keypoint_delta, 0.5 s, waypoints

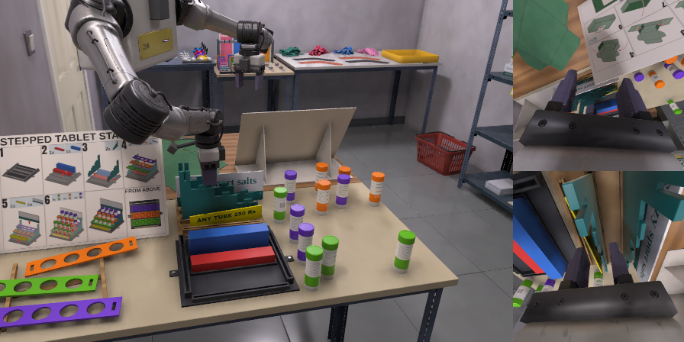R -130 544 1113, 1 100 0, -21 0 98, 33. L -20 346 1444, 0 100 0, 92 0 -40, 60. Base. Camera 695, 1 42 91, 100 -2 0

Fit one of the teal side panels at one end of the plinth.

R501545500496501514502501486 L500500500 B500500500
